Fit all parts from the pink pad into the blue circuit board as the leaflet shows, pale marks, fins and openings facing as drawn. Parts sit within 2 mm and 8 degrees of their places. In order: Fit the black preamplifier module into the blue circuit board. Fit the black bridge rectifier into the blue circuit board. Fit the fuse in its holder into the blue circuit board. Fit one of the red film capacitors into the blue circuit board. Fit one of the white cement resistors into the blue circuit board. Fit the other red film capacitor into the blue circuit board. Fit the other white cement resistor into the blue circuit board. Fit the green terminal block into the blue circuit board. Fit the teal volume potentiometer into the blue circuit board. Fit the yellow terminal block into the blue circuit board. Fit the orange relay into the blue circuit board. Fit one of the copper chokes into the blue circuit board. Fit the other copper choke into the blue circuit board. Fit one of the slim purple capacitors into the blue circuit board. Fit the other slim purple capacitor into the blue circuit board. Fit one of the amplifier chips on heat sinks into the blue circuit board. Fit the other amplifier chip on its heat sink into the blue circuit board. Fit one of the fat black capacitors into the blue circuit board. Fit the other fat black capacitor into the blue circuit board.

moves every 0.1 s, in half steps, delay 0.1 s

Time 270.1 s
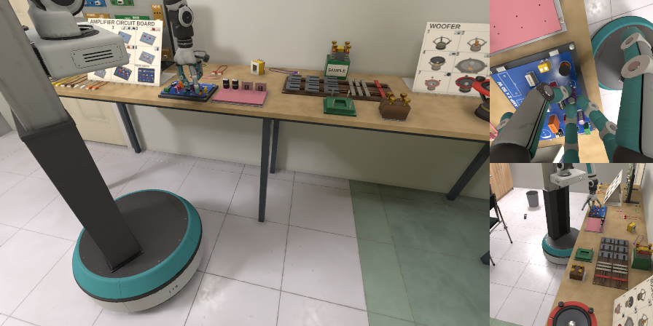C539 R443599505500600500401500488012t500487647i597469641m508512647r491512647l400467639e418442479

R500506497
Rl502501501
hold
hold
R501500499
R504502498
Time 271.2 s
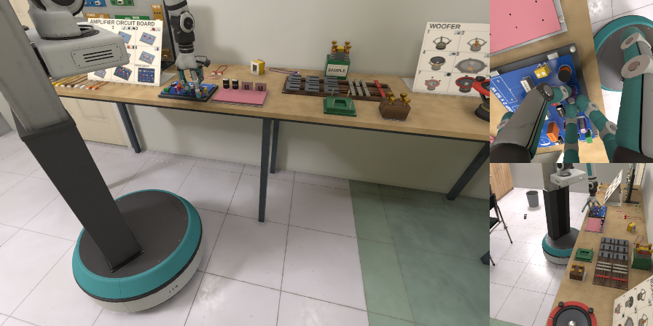C539 R443602505500600500401500488012t500487647i597469641m508511647r491512647l401468640e420444480

R500500497
hold
hold
R500500497t500504499m498496498
R500502497t500501499m499499499r501499499
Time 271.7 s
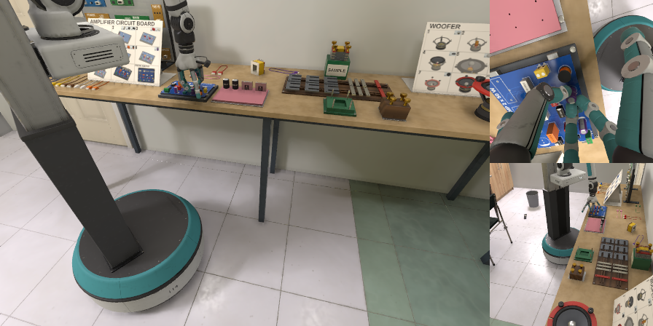C539 R443602505500600500401500488012t500486647i597469641m508511647r491512647l401468640e420444480

Rt500500499m500501500r500501500
Rt500499500m500501500r499501500
Rt500499500m501501500r499501500
Rt500499500r499501500
Rt500497500m502502500r498502500
hold
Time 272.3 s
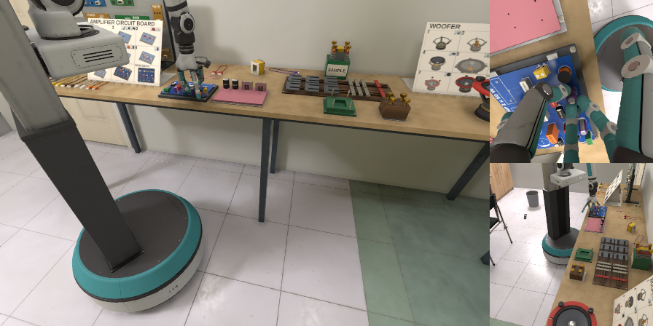C539 R443603505500600500401500488017t500484647i597469641m509513647r490513647l401468640e420444480

Rt500498500i504499497r500501500l496499497
Ri510497493m500501499l491497494
R500494497i511496493m500500499l490497492
R500486497i509497494l491497493
R501478499i507498494l494498495
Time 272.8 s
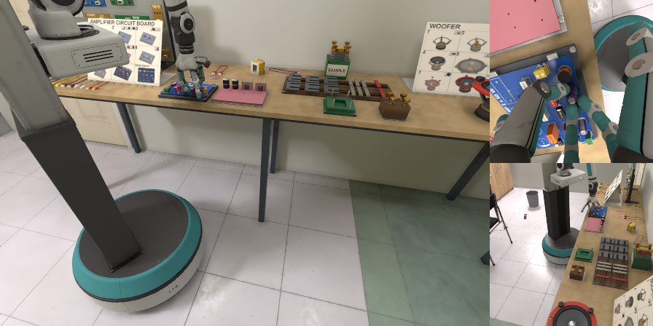C539 R443602505500600500401500488020t500482647i607465634m510514647r490515647l393465634e420443480

R504474498500504500500i504499496l495498496
R520468502500516500500
R543464507500530500500t500499500i504498496m501501500r499501500
R573472514500550500500i504498496
R597486517500570500500
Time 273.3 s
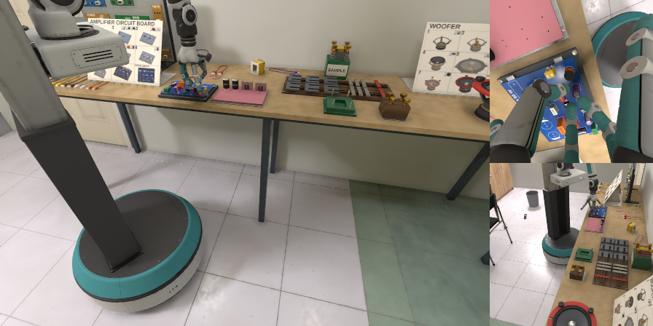C539 R452594507500600500401500511021t500482647i610464632m511515647r490515647l387463629e419440475

R612496521500582500500i504499496
R621500523500588500500
R624500523499590499500
R622498522499592499500
R622498522501592499500
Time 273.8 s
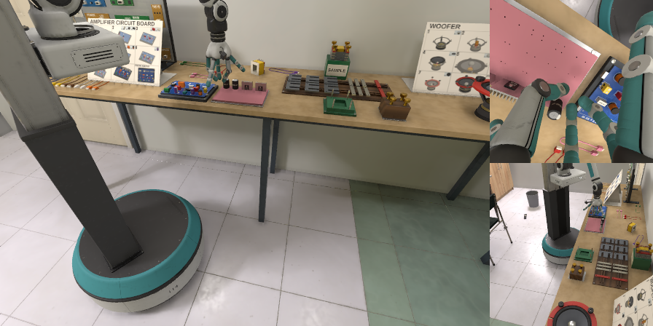C539 R481594513499600499433500574022t500481647i610464631m511515647r489515647l387463629e433451476

R624498523501590499500
R618498524501588499500
R610498521500582497500
R588504517500566497500
R564510511501548499500
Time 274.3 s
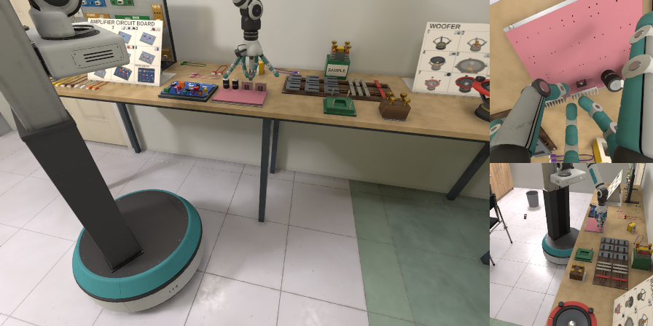C539 R514594520500600500511500599022t500481647i611464631m511515647r489515647l387463629e446468478

R536516506501526499500
R514516502501510499500
R500510500
R499502499
R499498499500500500500
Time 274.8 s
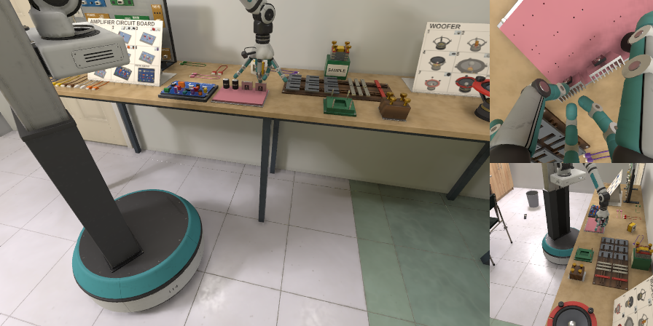C539 R519598521500600500524500597022t500481647i611464631m511515647r489515647l387463629e449474478

hold
hold
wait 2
R499508499
R499518499500498500500
R499520499
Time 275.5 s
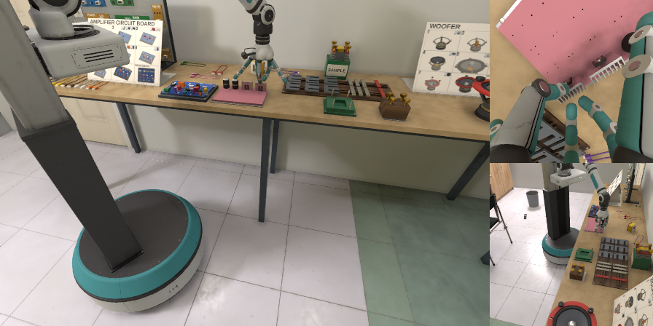C539 R519600521500600500523500597022t500481647i611464631m511515647r489515647l387463629e449475479

R500514500t500503500i502499498m499499500r501498500
R500508500t500506500m497496500r503496500
hold
Rt500502500m497496500r503495500
Rt500504497m499498498r501498498
